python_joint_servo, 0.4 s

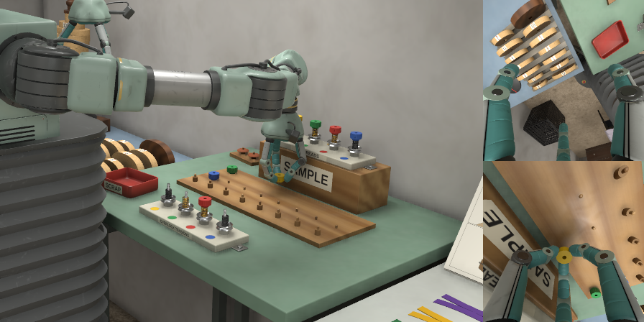R joints 83 25 -85 66 -131 109 65, 617 -184 45, 0 0 -100, -52 86 0, 18, tips 0 -16 146, 16 9 146, -14 8 146. L joints 121 51 -95 121 -104 119 -60, 382 232 260, 0 0 -100, 0 -100 0, 142, tips 0 82 147, 71 -41 147, -71 -41 147. Torso joints 303. Base. Camera -494 -1268 559, 64 70 -30, 75 -66 4
right.servo_j([1.456, 0.434, -1.485, 1.150, -2.295, 1.896, 1.133])
right.gripper.move(0.018)
right.move_thumb(0.000, -0.016, 0.146)
right.move_index(0.016, 0.009, 0.146)
right.move_middle(-0.014, 0.008, 0.146)
left.servo_j([2.109, 0.888, -1.660, 2.108, -1.813, 2.070, -1.039])
left.gripper.move(0.142)
left.move_thumb(0.000, 0.082, 0.147)
left.move_index(0.071, -0.041, 0.147)
left.move_middle(-0.071, -0.041, 0.147)
torso.move(0.303)
base.move(0.000, 0.000, 0.000)

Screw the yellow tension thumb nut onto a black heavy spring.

right.servo_j([1.584, 0.512, -1.605, 1.380, -2.153, 1.877, 0.394])
right.gripper.move(0.004)
right.move_thumb(0.000, -0.002, 0.138)
right.move_index(-0.003, -0.002, 0.134)
right.move_middle(0.003, -0.002, 0.135)
